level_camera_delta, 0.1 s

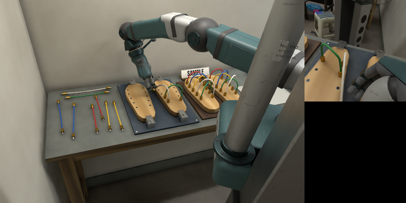R 34 545 831, 41 88 24, 10 21 -97, 22, tips 15 28 124, 21 65 125, 4 65 125. Base. Camera 612, 4 61 79, 100 -6 0

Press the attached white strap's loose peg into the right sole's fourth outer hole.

R510516503504506500499t499500501i500500500m500500500 B500500500
